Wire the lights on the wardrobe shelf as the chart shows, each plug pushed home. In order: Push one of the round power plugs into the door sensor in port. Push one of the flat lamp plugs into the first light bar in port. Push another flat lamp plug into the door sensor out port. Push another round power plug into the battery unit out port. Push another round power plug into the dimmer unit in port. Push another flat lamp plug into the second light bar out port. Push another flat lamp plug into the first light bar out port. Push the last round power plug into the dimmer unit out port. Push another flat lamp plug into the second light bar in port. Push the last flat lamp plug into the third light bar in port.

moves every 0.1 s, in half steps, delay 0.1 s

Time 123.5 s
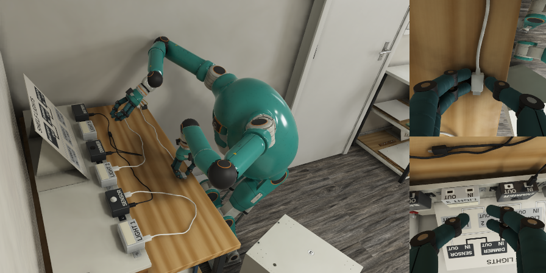C536 R428710571432562461547496412024t500479646i512520647m488520647e469663668 L511744524500600500589500545018t500518645i512483647m488483647e537680454

Lt500500501i500505500m500505500
Lt500491497i500507498m500507498
Lt500474486i500520490m500520490
Lt500460472i500531482m500531482
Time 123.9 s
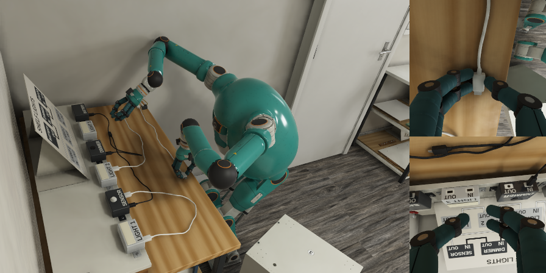C536 R428710571432562461547496412024t500479646i512520647m488520647e469663668 L511744524500600500589500545014t500517646i512486647m488486647e537679454

Lt500458468i500534479m500534479
Lt500458469i500535479m500534479
Lm500535479
hold
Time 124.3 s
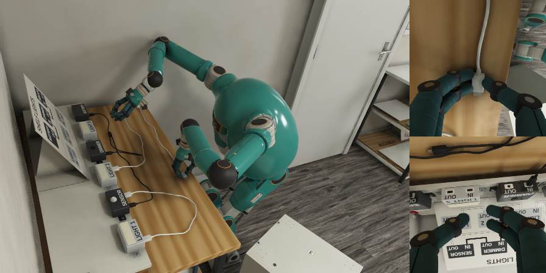C536 R428710571432562461547496412024t500479646i512520647m488520647e469663668 L511745524500600500589500545011t500514644i512487646m488487646e537680454

Li500535478
L500498500
L500482500
L500462500
L499440498500502500500
L498424488500508500500
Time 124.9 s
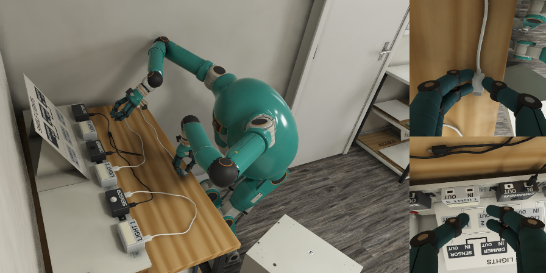C536 R428710571432562461547496412024t500479646i512520647m488520647e469663668 L511739524500600500589500545011t500514644i512487646m488487646e538677454

L489426455500530500500
L480440424501552502500
L474466407501568502500
L472488404501578502500e572494475
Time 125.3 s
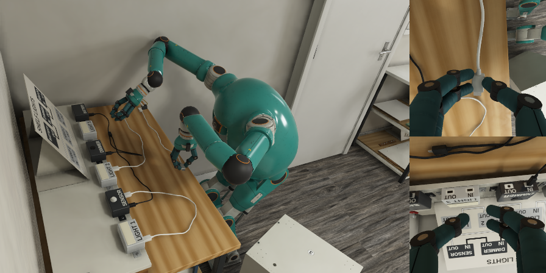C536 R428710571432562461547496412024t500479646i512520647m488520647e469663668 L507724512499600501598501519011t500514644i512487646m488487646e547670450

L472500404499580503500e565496480
L472500404499580503500e553498487
L472500404500582504500
L473500401500584504500
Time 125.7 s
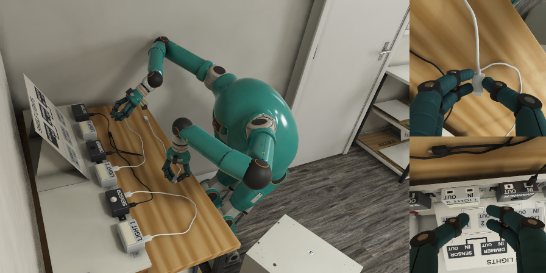C536 R428710571432562461547496412024t500479646i512520647m488520647e469663668 L501724491499600504592502460011t500514644i512487646m488487646e561669445

L472500397498584505500t500460471i500536478
L470500392498576505500
L466498387498560505500
L465500385499536503500
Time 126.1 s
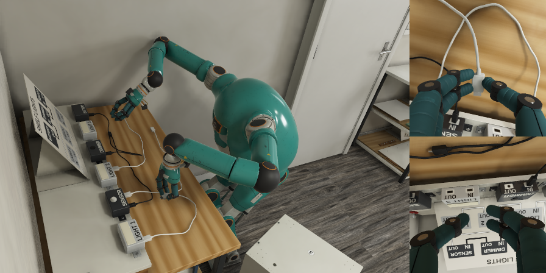C536 R428710571432562461547496412024t500479646i512520647m488520647e469663668 L495724468498600506555506417011t500515644i512487646m488487646e568670444

L464508392498514501500
L459522415498504501500e465512505
L458530441
L463528465
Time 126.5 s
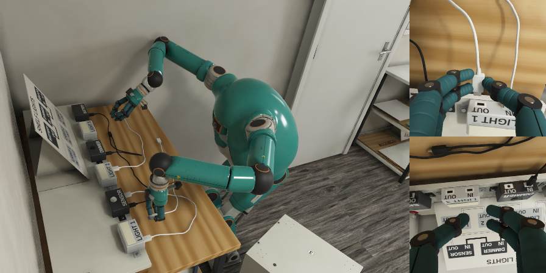C536 R428710571432562461547496412024t500479646i512520647m488520647e469663668 L486727446498600506545507411011t500515644i512487646m488487646e564673444

L475522484
L487512494
hold
hold
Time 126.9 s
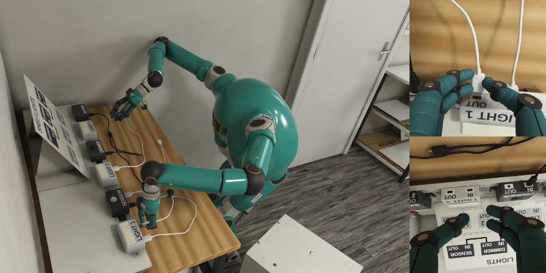C536 R428710571432562461547496412024t500479646i512520647m488520647e469663668 L482731443498600506545506411011t500515644i512487646m488487646e558675445

L498504501
L496506500499500498500
L496506500501500497500
L495502498
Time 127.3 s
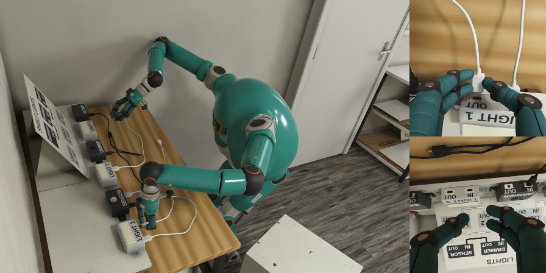C536 R428710571432562461547496412024t500479646i512520647m488520647e469663668 L481732443498600506545506411011t500515644i512487646m488487646e557676445

L492500497
L490498495
L490498495
L492500495
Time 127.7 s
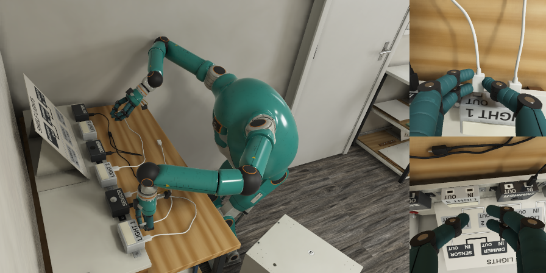C536 R428710571432562461547496412024t500479646i512520647m488520647e469663668 L480732442499600506545506411011t500515644i512487646m488487646e555676446

hold
L494500496
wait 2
L490502495497502503500
L486502492498502505500
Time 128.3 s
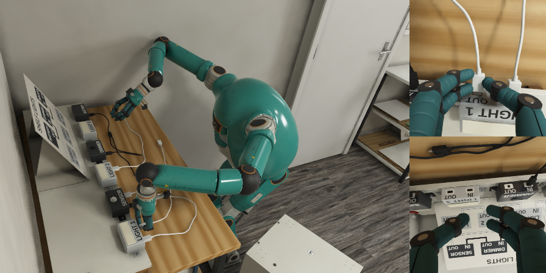C536 R428710572432562461547496412024t500479646i512520647m488520647e469663668 L479732442499600507545506411011t500514644i512487646m488487646e554677446

L482502492497502508500
L481502490497502508500
L481500488498502507500t500459470i500535479
L479502489498502505500
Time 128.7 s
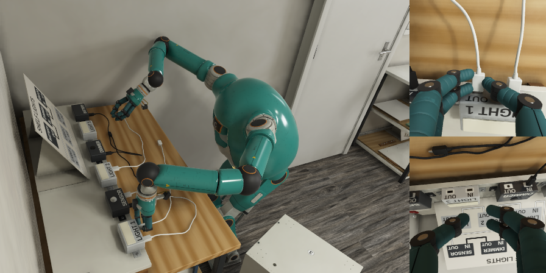C536 R429710572432561461547496412024t500479646i512520647m488520647e469663668 L479732441497600505543506410011t500514644i512487646m488487646e555677446

L482502492
hold
L490502497501496502500
L498500501501494497500
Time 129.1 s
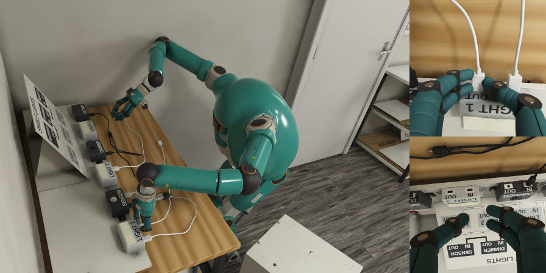C536 R429710572432561461547496412024t500479646i512520647m488520647e469663668 L478732441496600505542506409011t500514644i512487646m488487646e554677446

L501500502502496495500
L501500502503496497500
hold
hold
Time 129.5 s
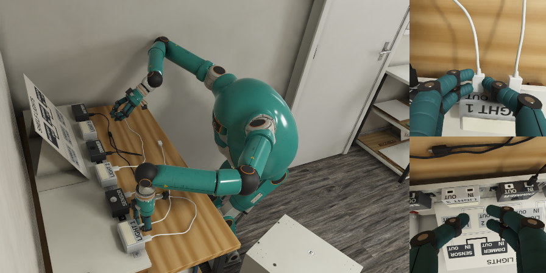C536 R428710571432562461547496412024t500479646i512520647m488520647e469663668 L478732441498600506545506411011t500514644i512487646m488487646e554677446

hold
hold
R493504511496508491500 Lt500477488i500519491m500519491
R488508519492516479500 Lt500499500i500501500m500501500
R486508520485526467500 Lt500501500i500499500m500499500
